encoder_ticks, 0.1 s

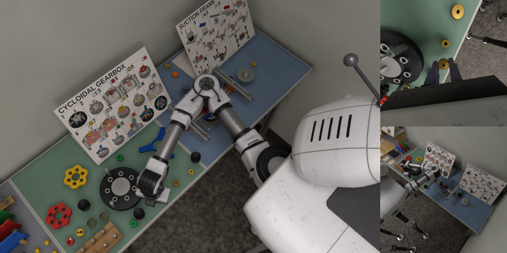R joints 19 94 -96 130 -91 83 -11, 499 264 61, 0 0 -100, -86 -51 0, 25. Torso joints 679. Base. Camera 218 385 1227, 31 -33 -89, -71 -71 1
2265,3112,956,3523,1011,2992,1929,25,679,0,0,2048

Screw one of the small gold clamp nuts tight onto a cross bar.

2291,3156,1039,3551,1094,3030,1873,0,679,0,0,2048
